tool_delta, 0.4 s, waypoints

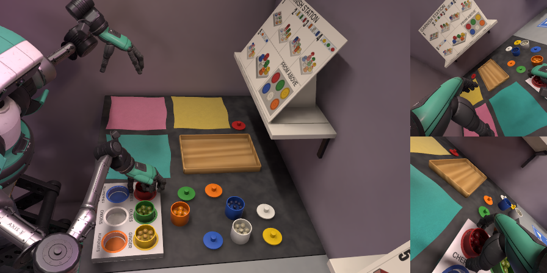R -118 868 756, 0 100 0, 98 0 20, 76, tips 15 1 124, 24 93 125, 7 93 126, -10 40 66, -21 39 59. L -221 556 983, 0 100 1, -99 0 -13, 96, tips 15 12 123, 21 -106 124, 4 -106 125, -13 -107 122, -28 -104 102. Base. Camera 1694, 6 64 77, 100 -10 0

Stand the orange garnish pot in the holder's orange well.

R500500476500500500499t500500500i500500500m500500500r500500500l500500500 L500500500 B500500500
